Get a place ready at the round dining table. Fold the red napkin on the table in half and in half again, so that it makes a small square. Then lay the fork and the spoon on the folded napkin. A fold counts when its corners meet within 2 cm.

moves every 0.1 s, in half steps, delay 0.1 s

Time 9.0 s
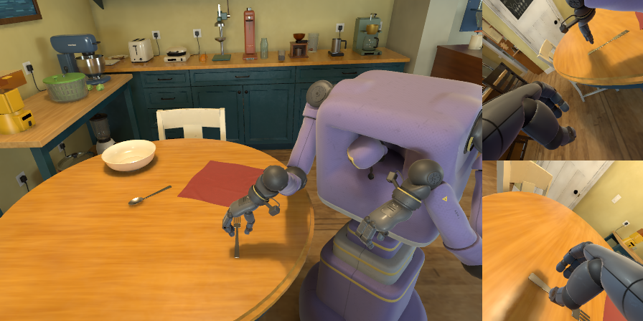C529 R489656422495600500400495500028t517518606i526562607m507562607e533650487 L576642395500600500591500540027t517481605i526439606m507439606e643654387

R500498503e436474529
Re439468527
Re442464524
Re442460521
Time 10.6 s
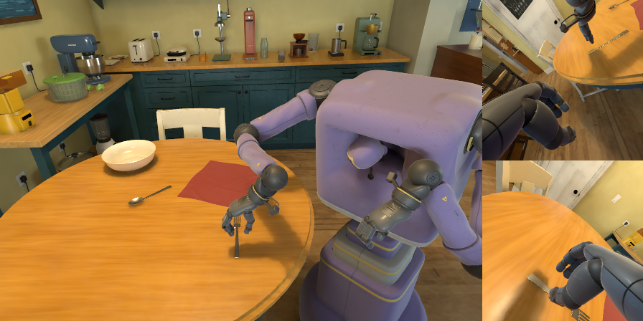C529 R489656423495600500400495500028t517518606i526562607m507562607e497613497 L576642395501600500591499540027t517481605i526439606m507439606e643654387

R501498502
hold
R501500502
R494522508
R486546514
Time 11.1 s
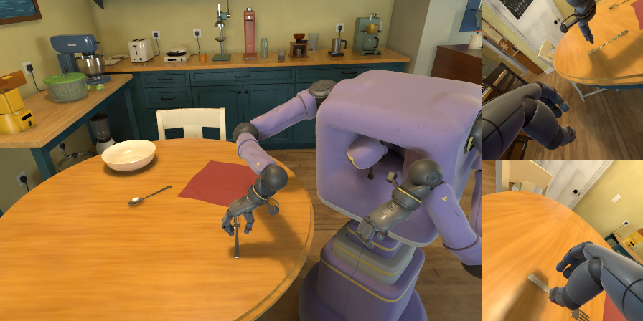C529 R488657423495600500400495500028t517518606i526562607m507562607e497614498 L576642395501600500591499540027t517481605i526439606m507439606e643654387

R483558517
R485552513498500501500
R490536510
R498518507
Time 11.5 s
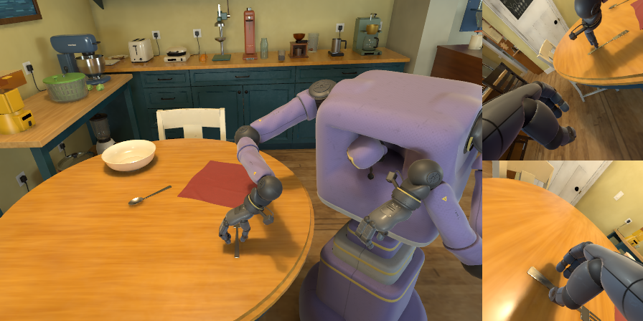C529 R485668426495600500400495500028t517518606i526562607m507562607e498618501 L576642395501600500591499540027t517481605i526439606m507439606e643654387

R501506502
hold
R503500500
R501502502
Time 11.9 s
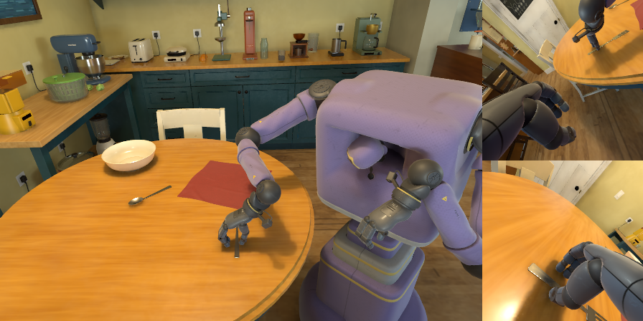C529 R485670426495600499400495500028t516518606i526562607m507562607e498619501 L576642395501600500591500540027t517481605i526439606m507439606e643654387

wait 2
Rt500506500i500495500m500495500
hold
Ri500495500m500495500
R501500502t501506500i500495500m500495500
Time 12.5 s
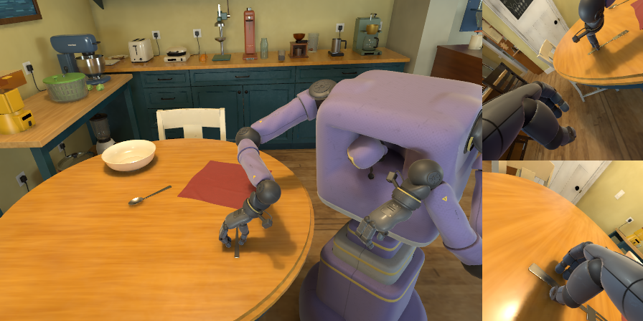C529 R485670426495600499400495500021t516521606i526557607m507557607e498619501 L576642395501600500591499540027t517481605i526439606m507439606e643654387

Ri500495500m500495500
R500500503t500506500i500495500m500495500
Rt500506499i500495500m500495500
Rt500507499i500495500m500495500
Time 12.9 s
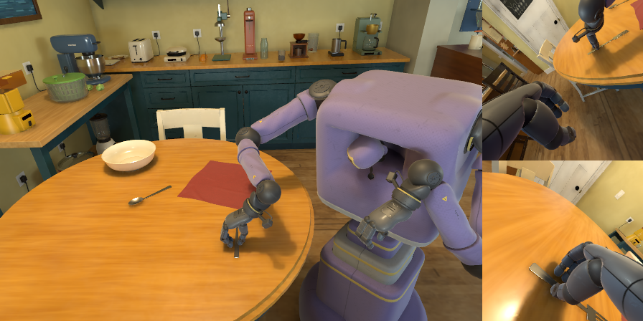C529 R485670426495600499400495500010t517526606i526552607m507552607e498619501 L576642395501600500591499540027t517481605i526439606m507439606e643654387

Rt500506500i500495500m500495500
Rt500505500i500495500m500495500
Rt500505500i500496500m500496500
Rt500505500i500499500m500499500
